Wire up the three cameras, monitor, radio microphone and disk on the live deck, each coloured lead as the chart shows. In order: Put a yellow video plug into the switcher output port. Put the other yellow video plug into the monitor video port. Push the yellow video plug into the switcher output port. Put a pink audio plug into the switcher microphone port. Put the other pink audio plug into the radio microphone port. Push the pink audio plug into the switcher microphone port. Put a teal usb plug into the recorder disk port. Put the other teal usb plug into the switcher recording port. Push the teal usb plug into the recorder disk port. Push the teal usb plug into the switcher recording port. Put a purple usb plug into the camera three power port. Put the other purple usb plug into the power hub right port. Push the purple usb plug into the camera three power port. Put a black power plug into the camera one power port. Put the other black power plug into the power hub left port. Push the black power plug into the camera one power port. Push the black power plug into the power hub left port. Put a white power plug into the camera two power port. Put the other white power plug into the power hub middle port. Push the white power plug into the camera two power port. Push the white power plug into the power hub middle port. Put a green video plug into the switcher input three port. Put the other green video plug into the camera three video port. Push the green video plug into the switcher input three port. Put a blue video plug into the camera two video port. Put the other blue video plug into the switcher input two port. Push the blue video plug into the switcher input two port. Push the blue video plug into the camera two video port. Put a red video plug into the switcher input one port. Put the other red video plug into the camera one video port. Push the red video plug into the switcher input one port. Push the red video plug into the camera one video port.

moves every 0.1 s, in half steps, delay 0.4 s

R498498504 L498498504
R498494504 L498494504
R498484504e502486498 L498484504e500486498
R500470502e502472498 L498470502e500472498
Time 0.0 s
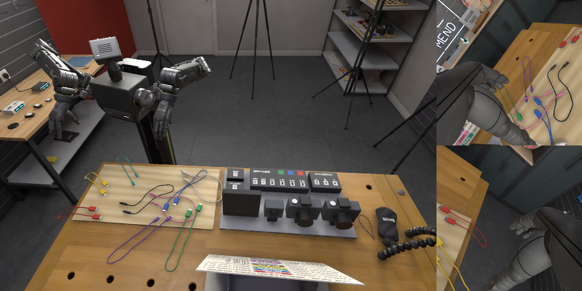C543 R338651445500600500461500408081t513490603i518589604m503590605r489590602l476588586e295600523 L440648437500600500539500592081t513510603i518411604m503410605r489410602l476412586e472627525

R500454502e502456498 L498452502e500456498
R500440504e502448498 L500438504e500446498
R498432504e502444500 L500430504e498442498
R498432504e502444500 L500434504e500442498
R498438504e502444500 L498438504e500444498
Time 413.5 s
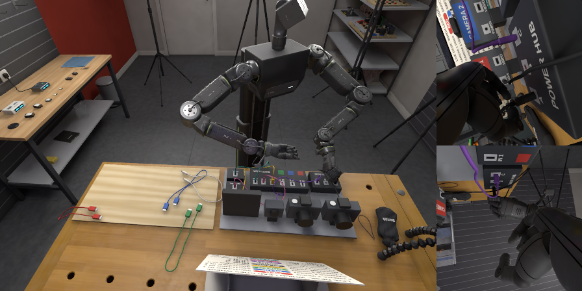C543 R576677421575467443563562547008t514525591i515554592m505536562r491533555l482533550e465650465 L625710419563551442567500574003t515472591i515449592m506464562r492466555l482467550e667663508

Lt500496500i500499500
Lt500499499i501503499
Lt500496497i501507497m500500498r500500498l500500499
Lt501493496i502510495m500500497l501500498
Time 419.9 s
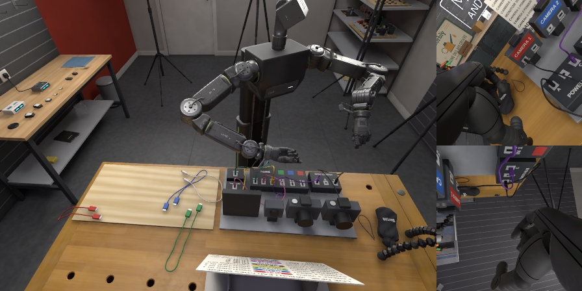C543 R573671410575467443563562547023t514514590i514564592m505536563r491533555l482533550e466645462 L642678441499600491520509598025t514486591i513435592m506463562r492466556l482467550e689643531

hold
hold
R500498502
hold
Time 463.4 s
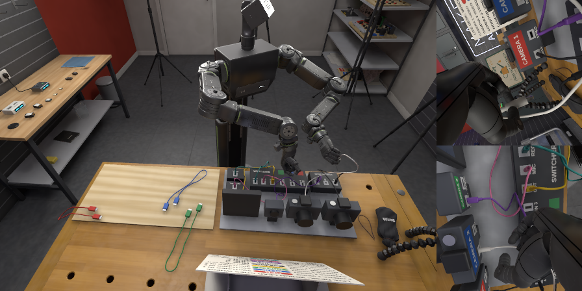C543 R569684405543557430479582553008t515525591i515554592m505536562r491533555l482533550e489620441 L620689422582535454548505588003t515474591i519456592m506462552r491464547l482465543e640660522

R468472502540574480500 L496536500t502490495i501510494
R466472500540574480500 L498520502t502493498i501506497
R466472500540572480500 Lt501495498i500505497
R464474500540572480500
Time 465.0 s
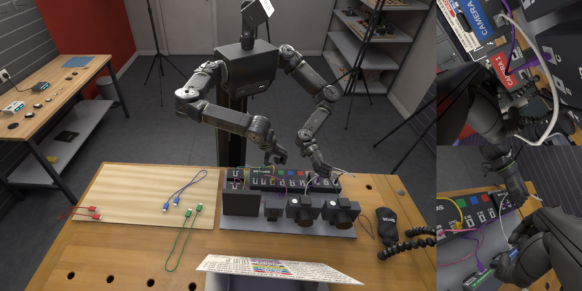C543 R545669406494599488597509523008t515525591i515554592m505536562r491533555l482533550e464621444 L615702418582533452549504587003t516474590i516456592m506462552r491464547l482465543e633667519

hold
hold
hold
hold
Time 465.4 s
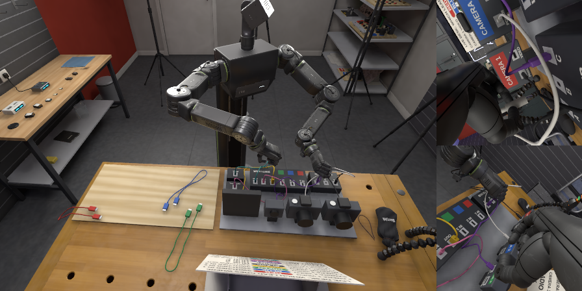C543 R541667406500600504600500496008t515525591i515554592m505536562r491533555l482533550e458621446 L615702418582533452549504587003t516474590i516456592m506462552r491464547l482465543e633667519

R500498504
hold
R502498506
hold
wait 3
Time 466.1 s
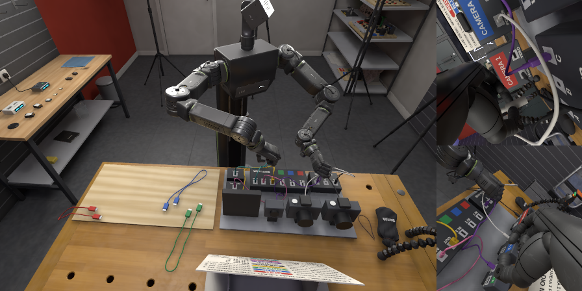C543 R541667406500600505600500495008t515525591i515554592m505536562r491533555l482533550e457621446 L615702418582533452549504587003t516474590i516456592m506462552r491464547l482465543e633667519

L500506502
L500514502502500502500
L500526504504500502500
L500532504506500504500
L500536506
L500534504504500502500
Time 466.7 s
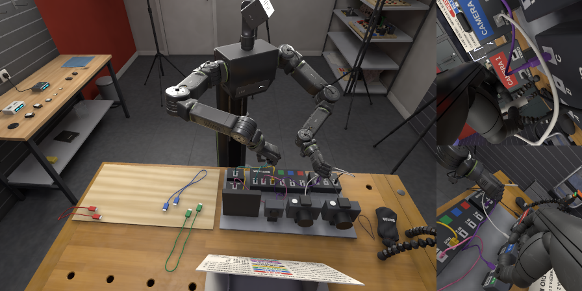C543 R541667406500600505600500495008t515525591i515554592m505536562r491533555l482533550e457621446 L615702418582533452549504587003t516474590i516456592m506462552r491464547l482465543e633667519

L498526504t499493498i501506497
L498518504t500493497i502507496
L498512504t500492497i502508496
L500508504t501490496i501509495
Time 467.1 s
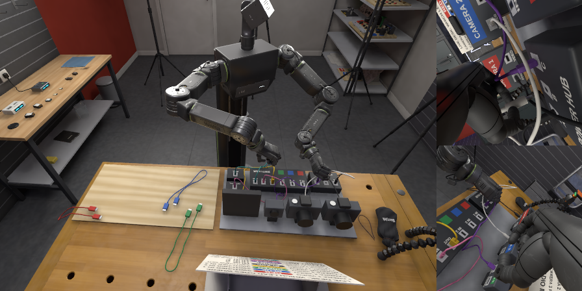C543 R541667406500600505600500495008t515525591i515554592m505536562r491533555l482533550e457621446 L615707419581535453549503587003t516474590i516456592m506462552r491464547l482465543e632669519

L500508502t501491497i497508496
L502508502t502493497i497506497
hold
hold
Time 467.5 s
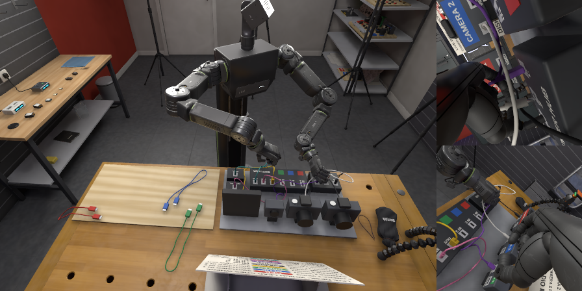C543 R541667406500600505600500495008t515525591i515554592m505536562r491533555l482533550e457621446 L615711419581536454549502587002t514474591i521456592m506462552r491464547l482465543e631670519

Lt503491496i500508495
Lt503490496i501509494
Lt504488495i502510493
Lt504487494i502511492
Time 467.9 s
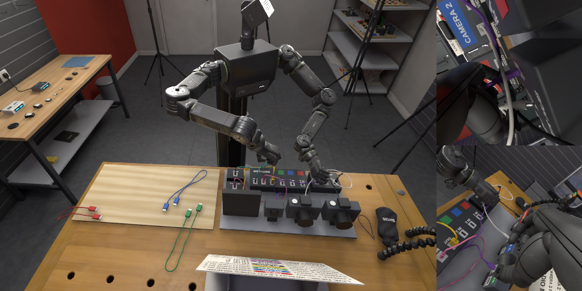C543 R541667406500600505600500495008t515525591i515554592m505536562r491533555l482533550e457621446 L615712419581536454549502587002t512474591i518456592m506462552r491464547l482465543e630671519

Lt504486494i502512492
Lt504486493i502513491
L500498504
L500496504
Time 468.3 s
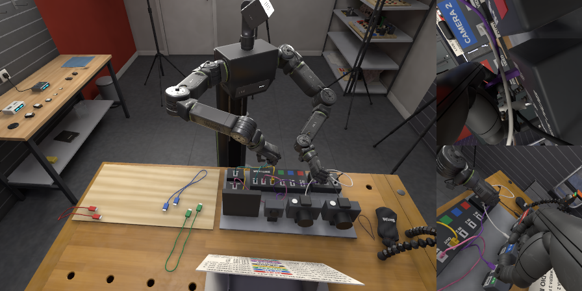C543 R541667406500600505600500495008t515525591i515554592m505536562r491533555l482533550e457621446 L615712419581536454549502587002t511473591i516456592m506462552r491464547l482465543e630671519

L500492504500500500500
L502488502
L502482502t504488495i501511493e506486494
L502480502t504492497i501507496
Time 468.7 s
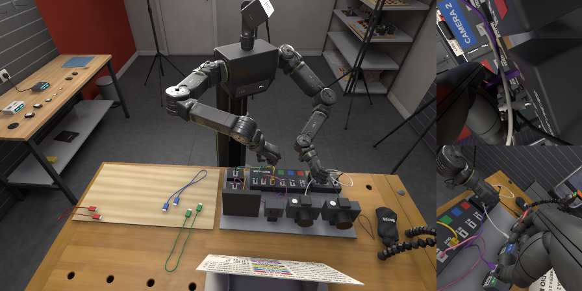C543 R541667406500600505600500495008t515525591i515554592m505536562r491533555l482533550e457621446 L615712419581536454549502587002t511473591i516456592m506462552r491464547l482465543e630671519

L500484504t504493497
hold
hold
Lt502492497
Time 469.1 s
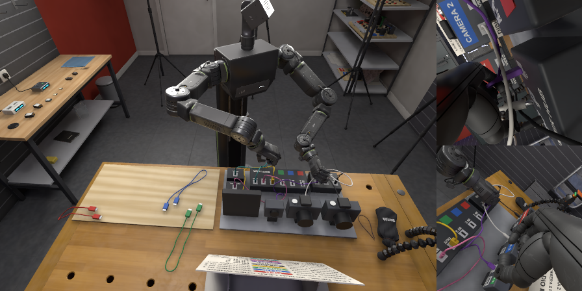C543 R541667406500600505600500495008t515525591i515554592m505536562r491533555l482533550e457621446 L615711419581537454549502587002t511473591i517456592m506462552r491464547l482465543e631670519

L500498502
hold
L500498502496502496500
L500498504492506490500
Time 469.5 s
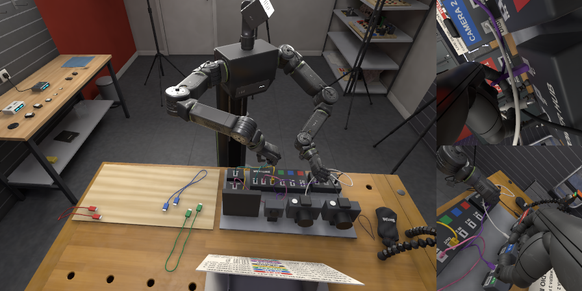C543 R541667406500600505600500495008t515525591i515554592m505536562r491533555l482533550e457621446 L615709419581536454549502587002t513474591i519457592m506462552r491464547l482465543e632669518

L500500506484512482500
L500500506478516474500
L500502506472518470500
L500502506470520468500
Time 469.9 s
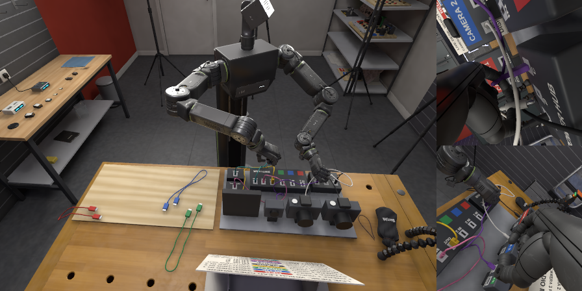C543 R541667406500600505600500495008t515525591i515554592m505536562r491533555l482533550e457621446 L615709419581536454549502587002t513474591i519457592m506462552r491464547l482465543e632669518

L500502506472518470500t503490496i499508495
L500502506476516472500t503489495i499510494
L500500506484512480500t503487494i501511493
Lt502486493i502512491
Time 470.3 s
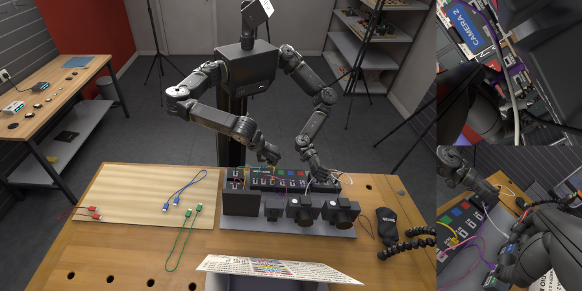C543 R541667406500600505600500495008t515525591i515554592m505536562r491533555l482533550e457621446 L615708419581519444556505582002t513474591i519457592m506462552r491464547l482465543e632672521

L500500504t502485493i503513491
hold
hold
hold
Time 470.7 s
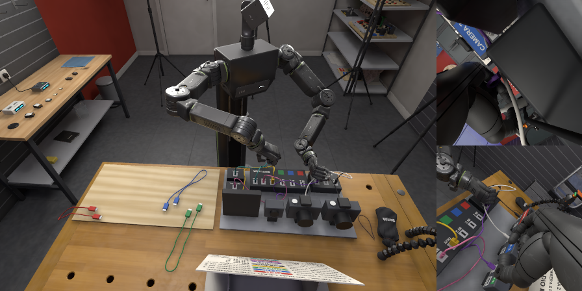C543 R541667406500600505600500495008t515525591i515554592m505536562r491533555l482533550e457621446 L615708419577500436564506577002t514473591i516456593m506462552r491464547l482465543e631673522

L500500504504500508500
L498500504508500516500
L500500504516500526500
L498498502520500532500e516480500
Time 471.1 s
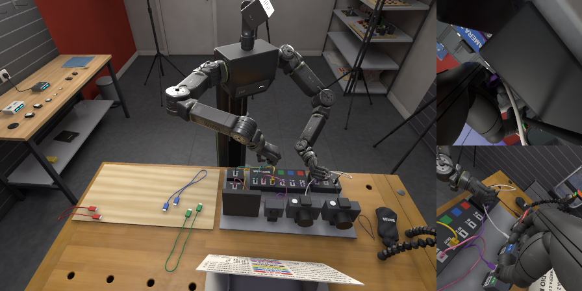C543 R541667406500600505600500495008t515525591i515554592m505536562r491533555l482533550e457621446 L615708419576499435564506576002t514473591i516456593m506462552r491464547l482465543e631673522

L498498502520500532500
L498498502518500528500t502489495i502510493
L500498502512500518500t502492497i502507496
hold
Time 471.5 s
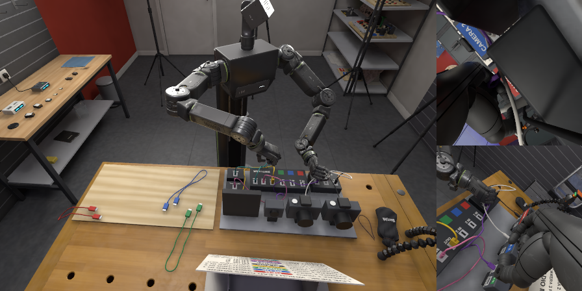C543 R541667406500600505600500495008t515525591i515554592m505536562r491533555l482533550e457621446 L615708419576506436564508577002t513473591i516456593m506462552r491464547l482465543e632673523

hold
L500498504500500502500i497506496
Lt502491496i496506496
Lt502492496
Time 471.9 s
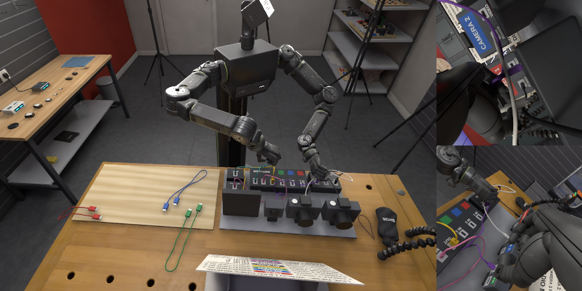C543 R541667406500600505600500495008t515525591i515554592m505536562r491533555l482533550e457621446 L615709419574525437562510578002t514473591i518456593m506462552r491464547l482465543e634670523

hold
hold
Li501508495
hold
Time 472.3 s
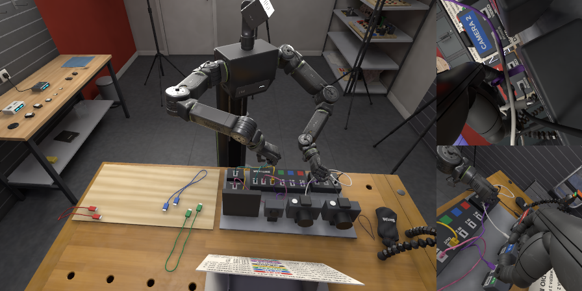C543 R541667406500600505600500495008t515525591i515554592m505536562r491533555l482533550e457621446 L615709419573527438562510578002t513473591i517456593m506462552r491464547l482465543e635670523

L500498502498500502500
L500498502496500504500
L500500504494500506500
L502500504492500508500
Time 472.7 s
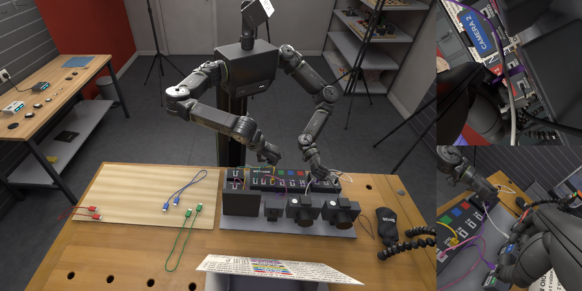C543 R541667406500600505600500495008t515525591i515554592m505536562r491533555l482533550e457621446 L615709419573527438562510578002t513473591i516456593m506462552r491464547l482465543e635670523

L502502504492500508500
L502504504
L500504502
L500506502
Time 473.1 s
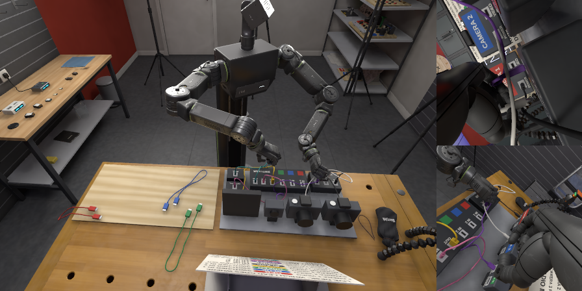C543 R541667406500600505600500495008t515525591i515554592m505536562r491533555l482533550e457621446 L615709419573527437562513577002t513473591i516456593m506462552r491464547l482465543e635670523

L500506502
L500508502
L500508504
hold
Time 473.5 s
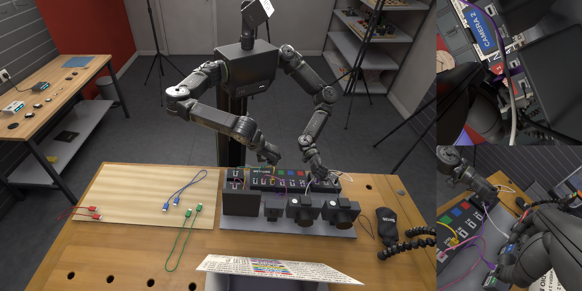C543 R541667406500600505600500495008t515525591i515554592m505536562r491533555l482533550e457621446 L615710419572527436561517577002t513473591i516456593m506462552r491464547l482465543e634671524

Lt502491496i501509494
Lt502490495i501510493
Lt502488495i501511493
Lt502487494i501512492
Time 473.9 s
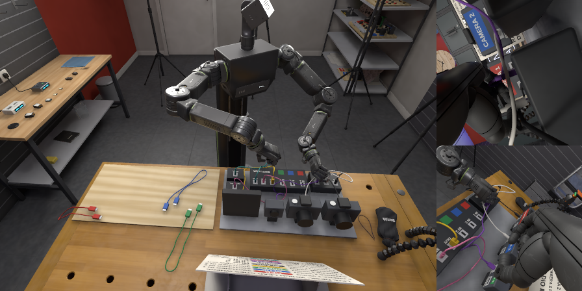C543 R541667406500600505600500495008t515525591i515554592m505536562r491533555l482533550e457621446 L615711419572527436561518577002t513473591i516456593m506462552r491464547l482465543e634672524

Lt503486493i502513491
Li502514490
L500502502500500498500
hold
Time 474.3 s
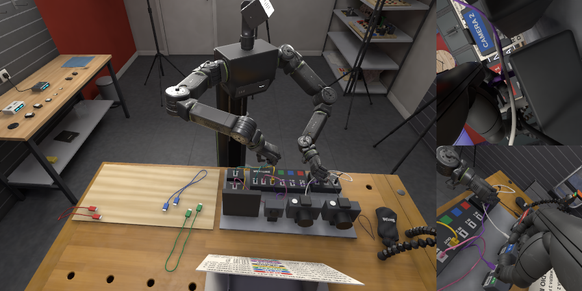C543 R541667406500600505600500495008t515525591i515554592m505536562r491533555l482533550e457621446 L615711419572527436561518577002t513473591i517456593m506462552r491464547l482465543e634672524

L500506502502500496500
L500510502
L500512502
L500514502
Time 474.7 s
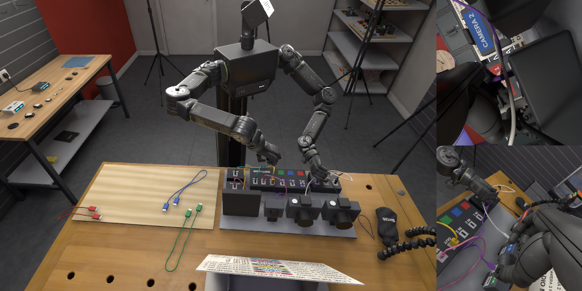C543 R541667406500600505600500495008t515525591i515554592m505536562r491533555l482533550e457621446 L615711419572527436561518577002t513473591i516456593m506462552r491464547l482465543e634672524

hold
hold
L502510504
L502510504
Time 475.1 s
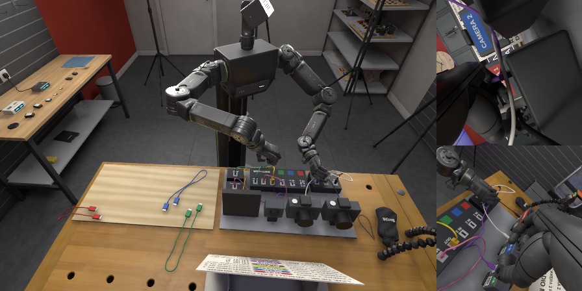C543 R541667406500600505600500495008t515525591i515554592m505536562r491533555l482533550e457621446 L615712419573527437561516577002t513473591i516456593m506462552r491464547l482465543e633672524

hold
hold
L502504504t504487494i503512492m500501501r500500501l500500501
L502500504t503494497i501503496m499501504r500501503
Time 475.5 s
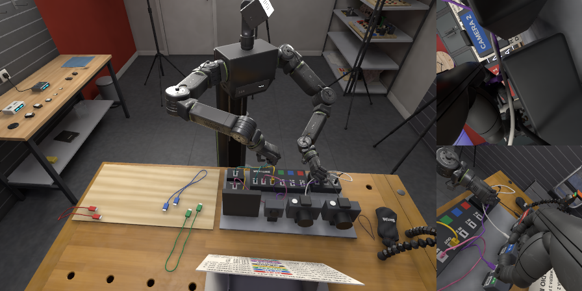C543 R541667406500600505600500495008t515525591i515554592m505536562r491533555l482533550e458621446 L615712419573527437561516577002t512473591i516456593m506462552r491464547l482465543e633673524

Lt503501499i500493498m499501506r500502507l501501504
Lt503504500i499489499m499501508r500501505l501502506
Li498490500m500501507
Lt501504500r500500502
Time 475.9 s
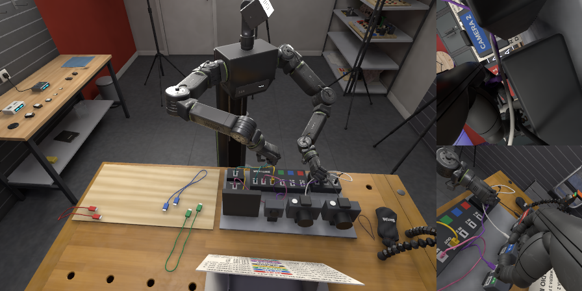C543 R541667406500600505600500495008t515525591i515554592m505536562r491533555l482533550e458621446 L615712419573527437561516577002t512473591i516456593m506462553r491464547l482465543e633673524

Lt500501500i500499500m500500503
Ll500500501
Li500501500r500500501
L500500502
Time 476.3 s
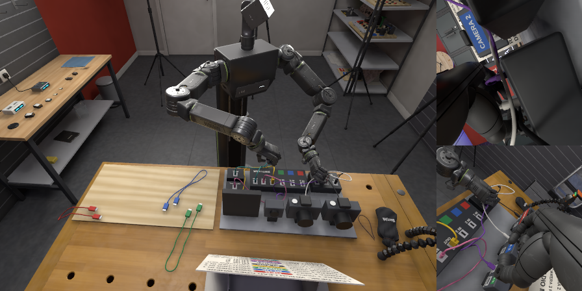C543 R541667406500600505600500495008t515525591i515554592m505536562r491533555l482533550e457621446 L615712419573527437562516577010t515476591i514445592m505464562r491466553l482467549e633673524

L502496502506502502500m500500499
L506486504516504506500
L508476504530508510500e532446490
L506468502542510514500m500500499
L502468502542510514500
Lm500500499
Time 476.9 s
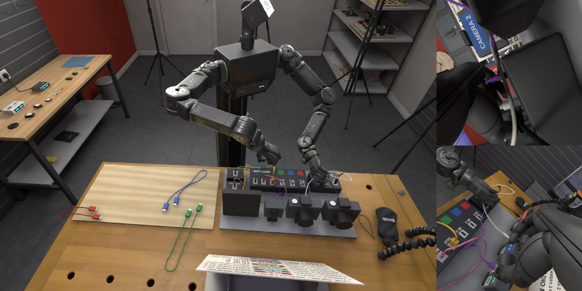C543 R541667406500600505600500495008t515525591i515554592m505536562r491533555l482533550e457621446 L615712419572527437562516577010t515476590i514444592m505463564r491466555l482467550e633672524

hold
hold
hold
L500498502
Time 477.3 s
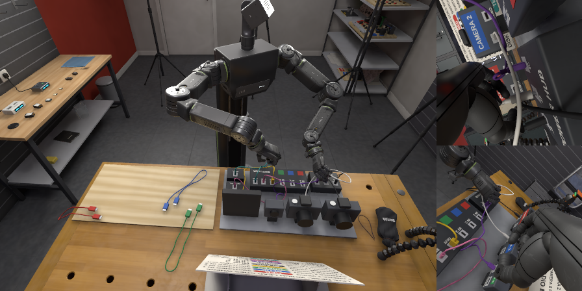C543 R541667406500600505600500495008t515525591i515554592m505536562r491533555l482533550e457621446 L615709419567545441565504576010t515476590i514445592m505463563r491466555l482467550e639661522

Lt500498500i500503500
L498500500t500495500i501505500
L496504500i501505500
Li501505500
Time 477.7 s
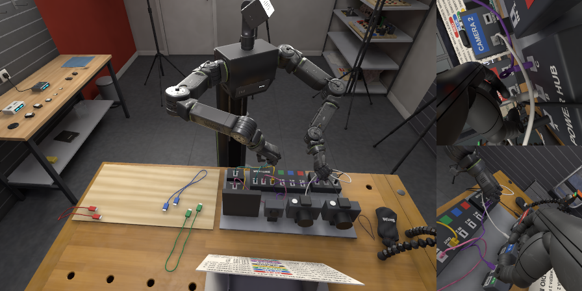C543 R541667406500600505600500495008t515525591i515554592m505536562r491533555l482533550e457621446 L615708419566548442565502576010t515476590i514445592m505463562r491466555l482467550e640660522

L496502502i500505500
Lt500499500i500505500
Lt500498500i501505500
Lt500497500i501505499
Lt500500499i500501499
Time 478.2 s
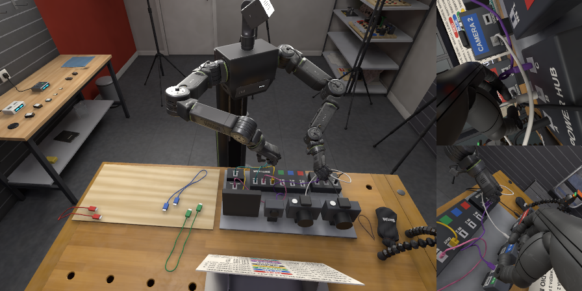C543 R541667406500600505600500495008t515525591i515554592m505536562r491533555l482533550e457621446 L615708419565548442565502576002t515472591i516451592m505464562r491466555l482467550e639660521

Lt500496498i500504497m500500499
Lt501493496i501508495m500500497r500500498l501500498
Lt501491496i502509495
Lm500500497r500500498
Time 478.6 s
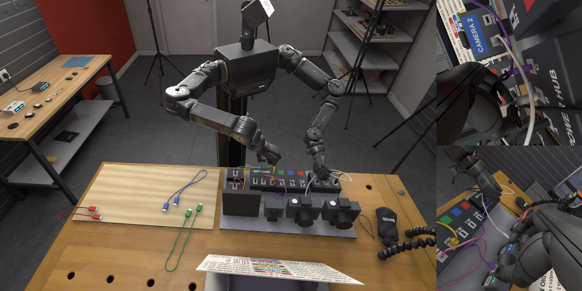C543 R541667406500600505600500495008t515525591i515554592m505536562r491533555l482533550e457621446 L615708419566548442565502576000t515470591i516455592m505464562r491466555l482467550e639660521

Lm500500497r500500498l501500498
Lr500500498
Lm500500497r500500498l500500498
Lr500500498l500500498
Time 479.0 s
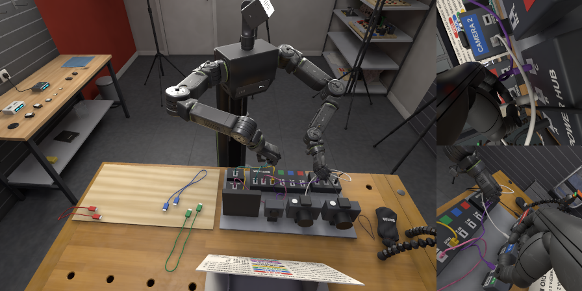C543 R541667406500600505600500495008t515525591i515554592m505536562r491533555l482533550e457621446 L615709419566548442565502576000t515470590i516456591m505463560r491466554l482467549e639660521

hold
Lm500500498r500499498l500499498
hold
hold
L502500502m500499499r500499498l500499499
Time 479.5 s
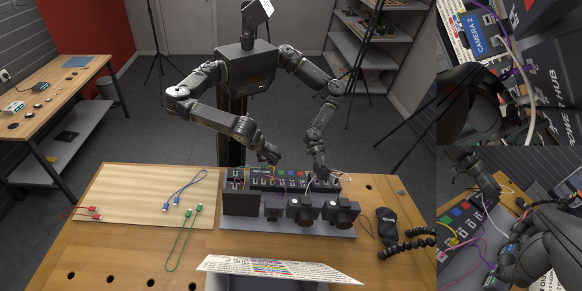C543 R541667406500600505600500495008t515525591i515554592m505536562r491533555l482533550e457621446 L615709419566548442565502576000t515470590i516456591m506463555r492466550l482467545e639660521

L502502502
L504504504
L504508504
L506512502
L508516502
L508520502
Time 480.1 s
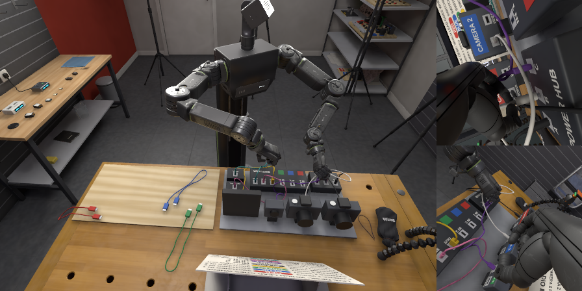C543 R541667406500600505600500495008t515525591i515554592m505536562r491533555l482533550e457621446 L615709419566548442565502576000t515470590i516456591m506463553r492464548l482466543e639660521

L508522502
L506522502
L506520502502500500500
hold
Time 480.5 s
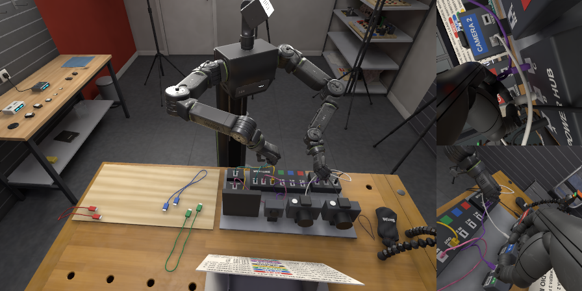C543 R541666406500600505600500495008t515525591i515554592m505536562r491533555l482533550e458621446 L615709419566548442565503576000t514469590i516456591m506462553r492464547l482466543e639661522

hold
hold
L502516504
L502518504
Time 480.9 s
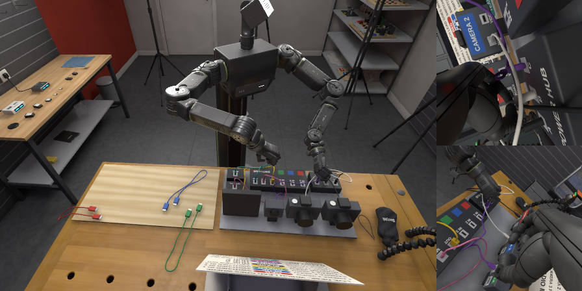C543 R541667406500600505600500495008t515525591i515554592m505536562r491533555l482533550e458621446 L616710419565548442565503576000t514469589i516456591m506462553r492464547l482466543e639662522

L502520504
hold
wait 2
L502508506t501494498i501507497
L500498506t501499499i500500499m500501504r500501503l500500502
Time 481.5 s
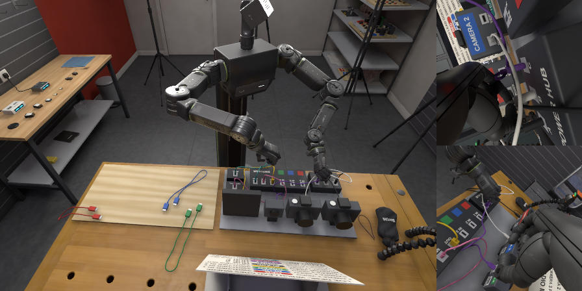C543 R541666406500600505600500495008t515525591i515554592m505536562r491533555l482533550e458621446 L616710419565548442565503576000t514469589i516456591m506462553r492464547l482466543e639662521

L500496506t501505501i499493501m500500506l501501506
Lt501507501i499491501m500501505r500501506
Lt500507501i499491500r500501505l500501502
Lt500503501i499494500m500500502l500500501
Lt500501500i500496500m500500503l500500501
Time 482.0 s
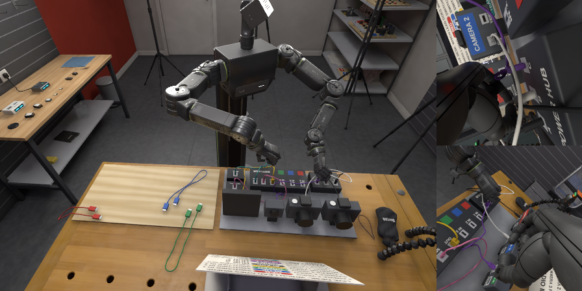C543 R541667406500600505600500495008t515525591i515554592m505536562r491533555l482533550e458621446 L616710419565549442565503576000t514469590i516455591m506463554r492465548l482466544e639661522

Li500500501r500500501
Li500502500r500500501
Ll500500501
L498492504
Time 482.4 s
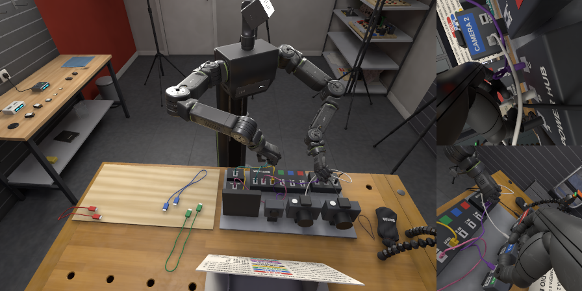C543 R541667406500600505600500495008t515525591i515554592m505536562r491533555l482533550e457621446 L616710419565549442565502576010t515476591i514444591m506463560r492466554l482467548e639661522

L494480508
L488462514
L482446520
L478426526e520460502
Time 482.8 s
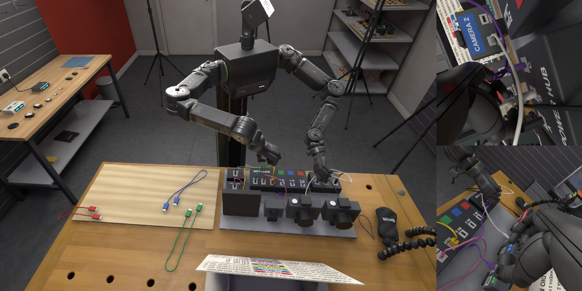C543 R541667406500600505600500495008t515525591i515554592m505536562r491533555l482533550e457621446 L616710419565549442565502576009t515476590i514445592m506464562r492466555l482467550e639661522

L476408532e526450506
L478392540500502504500e532442514
L486386550502506514500e540434530
L498394552508508530500
